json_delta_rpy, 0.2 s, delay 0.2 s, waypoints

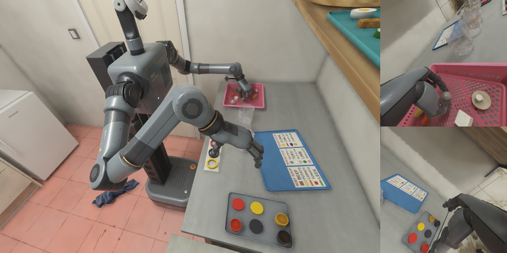R 501 -362 364, 1 0 -100, 100 8 1, 96, tips 17 -13 122, 29 106 123, 6 107 125, -18 107 121. L 523 387 30, 1 0 -100, -79 61 -1, 9, tips 17 -28 123, 25 -64 125, 6 -44 67, -13 -41 59. Base. Camera 503 -676 780, -27 67 -69, 96 25 -13

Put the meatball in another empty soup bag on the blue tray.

{"right": {"position": {"x": 0.6, "y": 0.8, "z": 0.1}, "rotation": {"roll": -0.1, "pitch": -0.1, "yaw": 0.0}, "thumb": {"thumb_x": -0.1, "thumb_y": 0.1, "thumb_z": 0.0}}, "left": {"position": {"x": -15.3, "y": -50.0, "z": 79.4}, "rotation": {"roll": 0.2, "pitch": 0.5, "yaw": -0.2}, "grip": 0.00, "thumb": {"thumb_x": 1.0, "thumb_y": -6.6, "thumb_z": -1.9}, "index": {"index_x": 0.0, "index_y": 6.7, "index_z": -1.9}, "middle": {"middle_x": 0.0, "middle_y": -1.0, "middle_z": -1.8}, "ring": {"ring_x": 0.1, "ring_y": -0.7, "ring_z": -0.4}}}
